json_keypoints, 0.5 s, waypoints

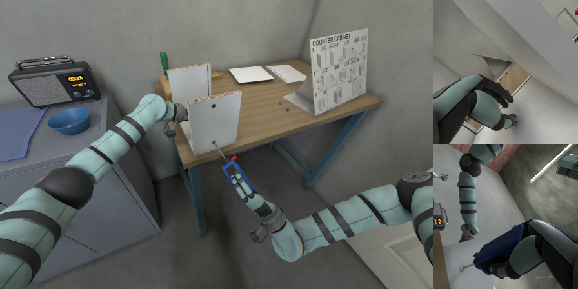R 427 -88 41, 93 37 3, -21 46 86, 37, tips 12 14 104, 19 63 105, 4 64 104. L 661 -8 33, 15 -40 -90, -31 85 -43, 17, tips 9 -25 103, 20 -54 105, 5 -54 105. Base. Head -4 35. Camera 171 -8 439, 70 -5 -71, -6 -100 1
{"right": {"points": [315.0, -132.0, 37.3, 432.5, -101.1, 16.0, 420.6, -74.7, 65.1], "thumb": [11.9, 14.4, 104.3], "index": [18.8, 63.3, 105.2], "middle": [3.8, 64.5, 104.4]}, "left": {"points": [642.9, 40.1, 141.8, 655.7, 7.7, 25.5, 666.9, -23.5, 41.2], "thumb": [8.7, -24.9, 103.5], "index": [20.0, -54.0, 105.0], "middle": [5.5, -54.5, 105.3]}, "base": [0.0, 0.0, 0.000], "head": [-0.063, 0.610]}

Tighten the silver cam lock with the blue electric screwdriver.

{"right": {"points": [322.3, -129.1, 37.2, 438.6, -95.7, 22.4, 430.0, -76.2, 58.9], "thumb": [13.9, 33.4, 100.3], "index": [17.8, 51.2, 102.9], "middle": [3.8, 58.5, 103.4]}, "left": {"points": [643.9, 40.6, 128.8, 651.2, 19.8, 6.6, 671.1, -34.5, 33.7], "thumb": [24.4, 0.6, 104.3], "index": [20.1, -54.2, 105.1], "middle": [5.4, -54.3, 105.5]}, "base": [0.0, 0.1, 0.000], "head": [-0.075, 0.609]}
